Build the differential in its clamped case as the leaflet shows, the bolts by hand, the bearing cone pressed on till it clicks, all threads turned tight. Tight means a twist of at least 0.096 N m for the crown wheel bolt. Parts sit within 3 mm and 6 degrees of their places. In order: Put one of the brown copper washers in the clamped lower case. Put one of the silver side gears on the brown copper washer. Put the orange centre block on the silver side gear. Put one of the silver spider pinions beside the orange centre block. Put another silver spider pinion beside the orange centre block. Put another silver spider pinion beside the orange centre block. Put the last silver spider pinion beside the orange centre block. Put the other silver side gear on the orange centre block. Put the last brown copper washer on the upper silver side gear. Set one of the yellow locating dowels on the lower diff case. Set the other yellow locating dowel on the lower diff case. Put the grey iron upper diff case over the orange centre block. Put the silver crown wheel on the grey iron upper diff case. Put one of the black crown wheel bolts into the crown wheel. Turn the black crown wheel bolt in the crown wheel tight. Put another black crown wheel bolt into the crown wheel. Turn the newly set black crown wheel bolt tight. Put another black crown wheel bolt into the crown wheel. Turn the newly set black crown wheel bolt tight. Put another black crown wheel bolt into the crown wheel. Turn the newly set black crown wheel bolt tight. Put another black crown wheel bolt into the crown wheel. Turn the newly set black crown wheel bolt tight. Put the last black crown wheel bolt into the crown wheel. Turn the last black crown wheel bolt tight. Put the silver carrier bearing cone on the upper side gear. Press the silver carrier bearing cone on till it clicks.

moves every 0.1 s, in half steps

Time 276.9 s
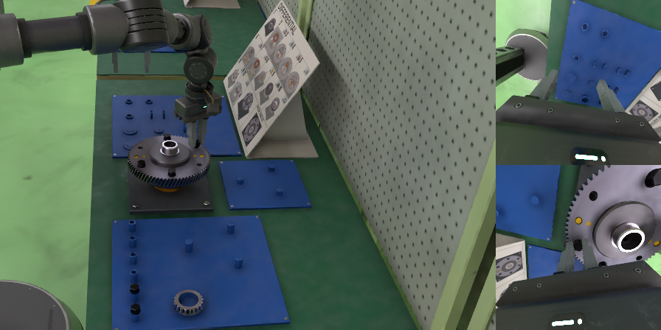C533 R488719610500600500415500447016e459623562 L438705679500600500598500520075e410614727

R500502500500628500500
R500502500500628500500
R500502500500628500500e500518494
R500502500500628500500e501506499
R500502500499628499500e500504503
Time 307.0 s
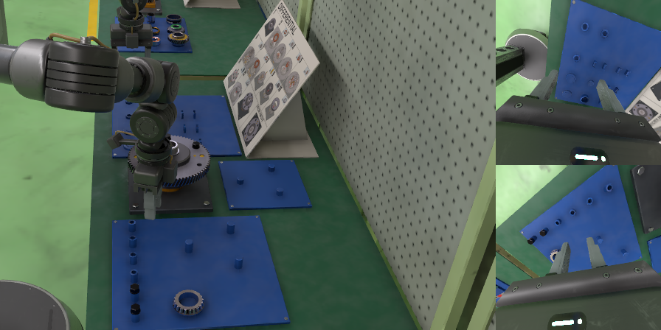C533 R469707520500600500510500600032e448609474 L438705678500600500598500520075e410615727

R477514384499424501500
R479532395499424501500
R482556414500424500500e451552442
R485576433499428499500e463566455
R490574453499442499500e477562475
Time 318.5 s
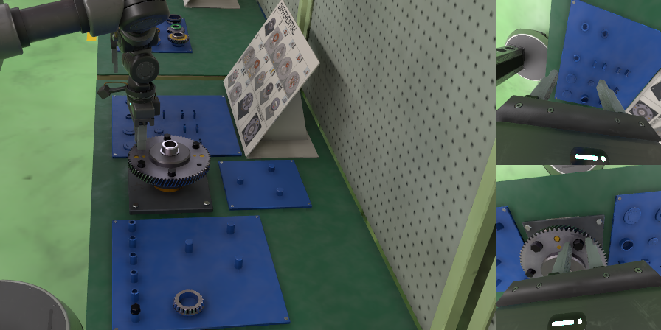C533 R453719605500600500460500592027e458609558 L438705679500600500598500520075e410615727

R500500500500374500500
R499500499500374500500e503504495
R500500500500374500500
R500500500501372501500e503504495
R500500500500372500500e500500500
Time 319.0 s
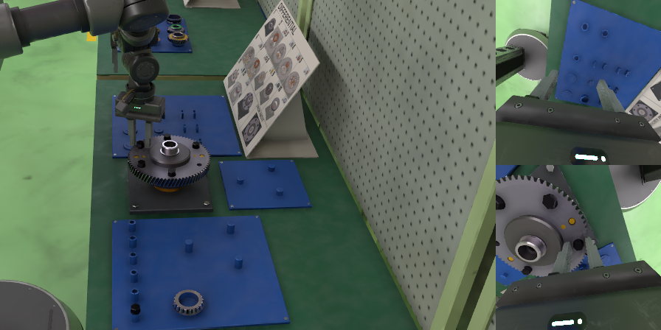C533 R453719605500600500400500504027e458609558 L438705679500600500598500520075e410615727

R499500499500374500500e503506495
R500500500500372500500
R500500500500372500500e500500500
R500500500500376500500e501504499
R499500499500398500500e505508493
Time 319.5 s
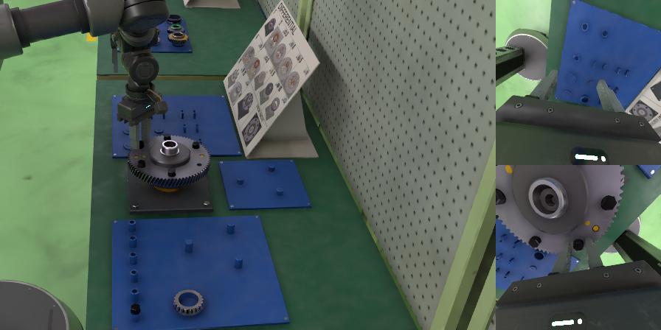C533 R453719605500600500451500413027e458609558 L438705679500600500598500520075e410615727

R501500499500420500500
R500500500500450500500
R500498500499474501483
hold
R500500500500498500500
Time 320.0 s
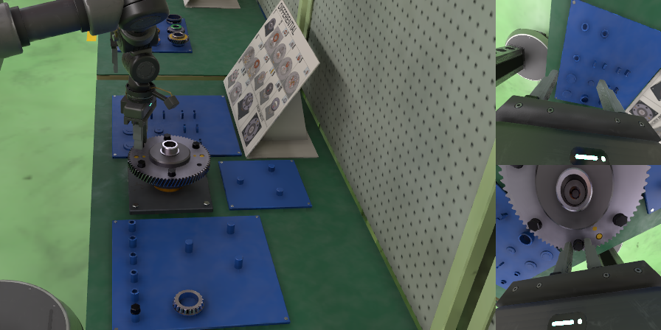C533 R453719605500600499481499402017e458608559 L438705679500600500598500520075e410615727

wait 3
R500500500500500500493
hold
hold
R500500500500550500500
R500500500500600500500
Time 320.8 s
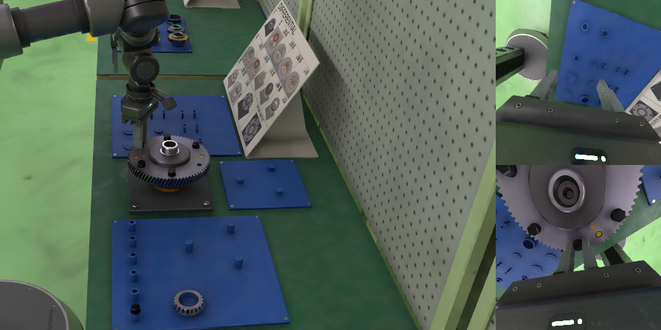C533 R453719605500600499460499408016e458609558 L438705679500600500598500520075e410615727

R500502500501626499500
R500502500501626499500
R500500500500628500500
R500500500500626500500
R500500500500628500500e506526489
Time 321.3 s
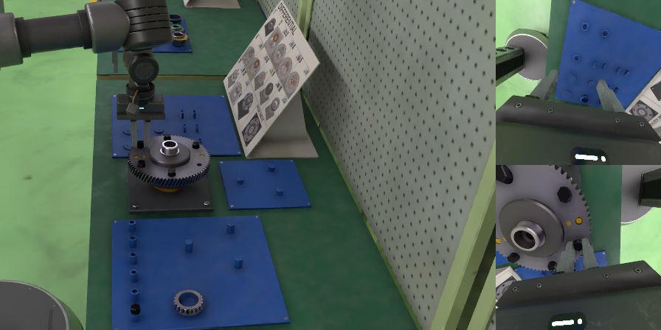C533 R453719605500600500400500496016e461617553 L438705679500600500598500520075e410615727

R500500500500626500500
R500500500500628500500
R500500500500628500500
R501500499499628499500
R501500499499626499500e501504499
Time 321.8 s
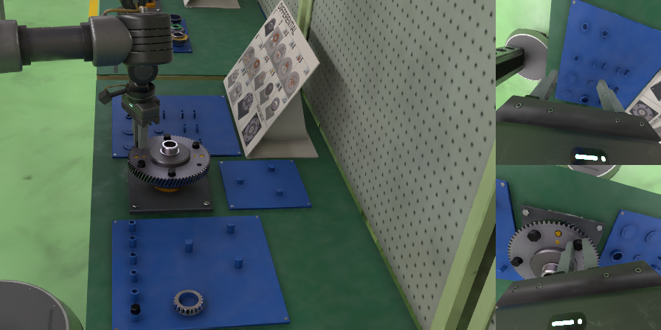C533 R453719605500600500453500588016e463625550 L438705679500600500598500520075e410615727

R501500499500626500500e500496500
R501502499499628499500e500496503
R501500499499628499500e498498504
R501500499500628500500e500502497
R501500499500628500500e499498501 Le499492501
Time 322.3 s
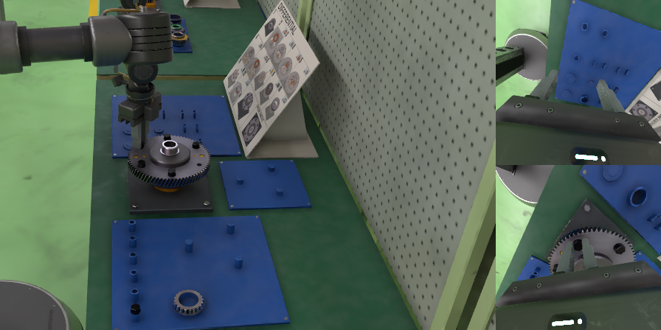C533 R453719605500600500560500580016e463624550 L438705679500600500598500520075e410615727

R501500499500626500500e499500501
R501500499500626500500e497492505
R501500499500628500500
R501500499500628500500e499500501
R501500499500624500500e500500500
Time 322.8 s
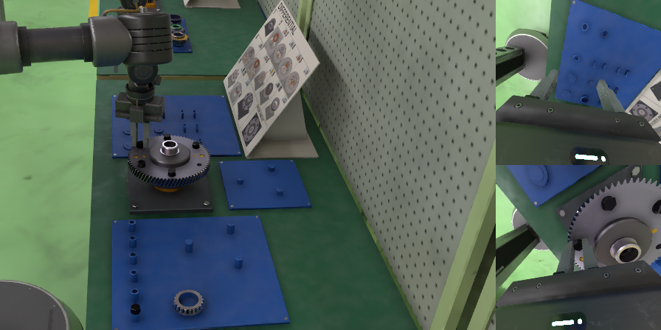C533 R453719605500600500598500481016e463625550 L438705679500600500598500520075e410614727

R500500497500604500500
R500500497500578500500
R500500497500548500500
R500500497500526500511
hold
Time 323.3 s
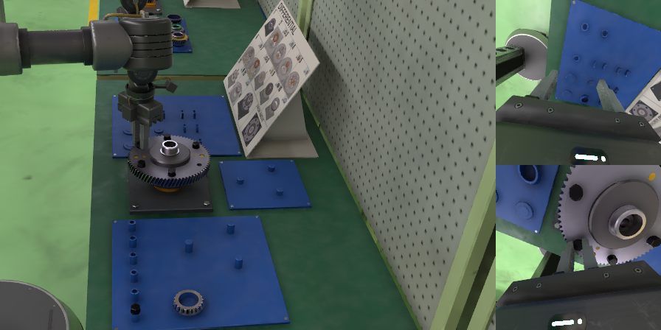C533 R453719605500600500576500435016e463627550 L438705679500600500598500520075e410614727

hold
hold
R499500501500492500500
R499500501500450500500e497482508
R499500501500404500500
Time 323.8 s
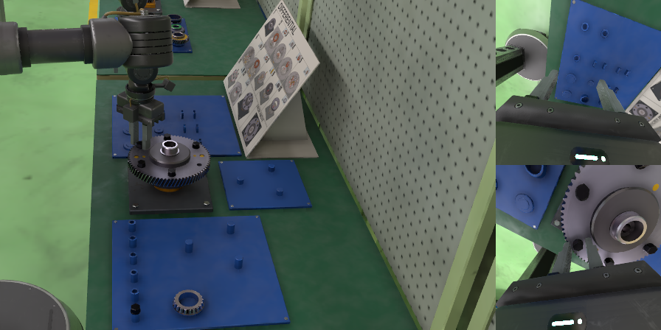C533 R453719605500600500588500453027e463626550 L438705679500600500598500520075e410614727

R500500500500378500500
R500500500500374500500
R500500500500372500500e494468514
R500500500500372500500
R500498500500374500500
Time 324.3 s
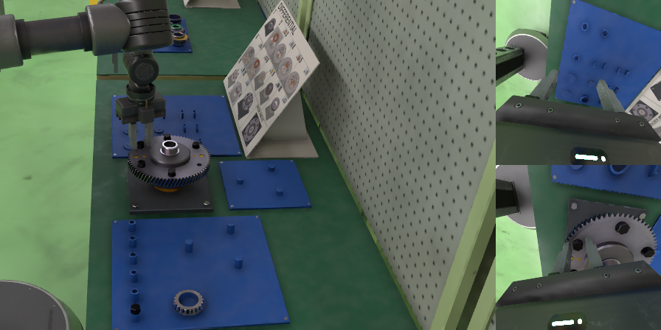C533 R454719605500600500581500559027e462618553 L438705679500600500598500520075e410614727

R499498499500374500500
R499500499500372500500e491468516
R499500499500374500500
R500498500500374500500
R500500500500374500500
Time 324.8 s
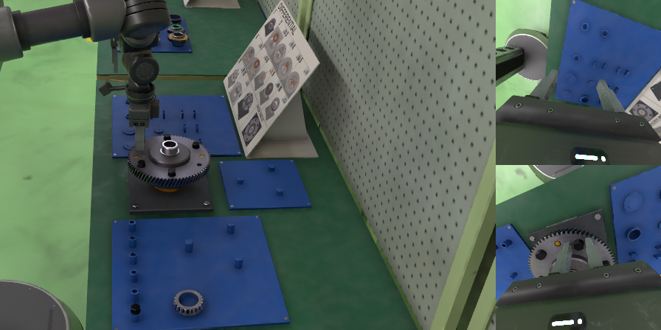C533 R453719605500600500482500598027e459611557 L438705679500600500598500520075e410614727

R500500500500372500500e495488507
R500500500500372500500
R500498500500372500500e499494501
R500498500500372500500
R500500500501374501500e502502496
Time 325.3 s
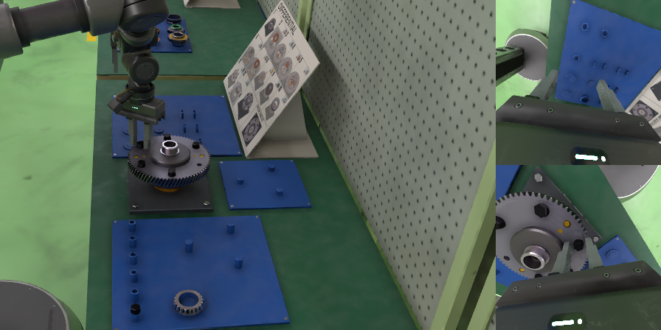C533 R453719605500600500403500526027e458609559 L438705678500600500598500520075e410614727

R500500500500372500500e503504495
R500500500500374500500e503504495
R500500500500374500500e500498500
R500500500500372500500e500500500
R500500500500376500500e501502499
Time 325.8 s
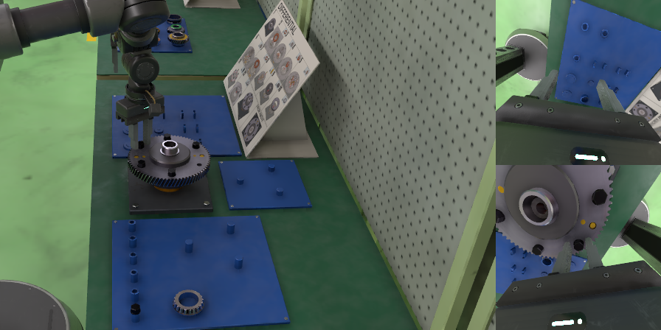C533 R454719605500600500435500424027e458609558 L438705679500600500598500520075e410614727

R499500499500398500500e501506499
R499500499500422500500
R500500500500450500500
R500500500500474500483
R500500500499490501500
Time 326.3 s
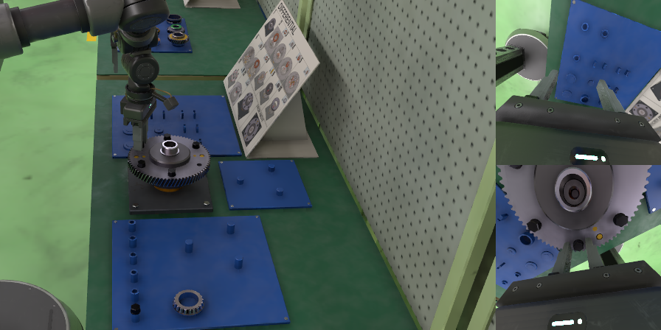C533 R453719605500600500481500402027e458609558 L438705679500600500598500520075e410614727

hold
R500500500500500500500
hold
hold
R500500500500500500494
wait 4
R500500500500550500500
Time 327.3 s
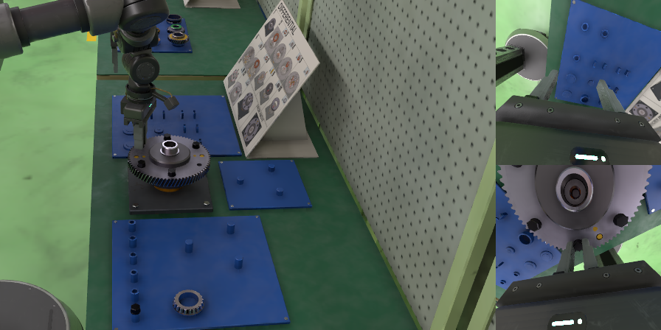C533 R453719605500600500479500402016e458608559 L438705679500600500598500520075e410614727

R500500500500600500500
R500500500500626500500
R500500500500626500500
R500500500500628500500
R500500500500626500500
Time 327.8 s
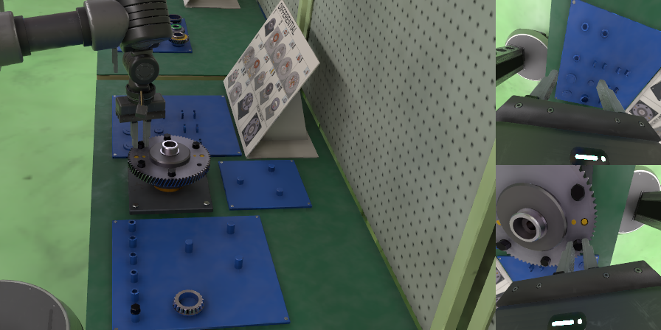C533 R453719605500600500403500474016e461616554 L438705679500600500598500520075e410614727

R500500500499628499500
R500500500499626499500e506524489
R500500500500628500500
R501500499500628500500
R501500499500628500500
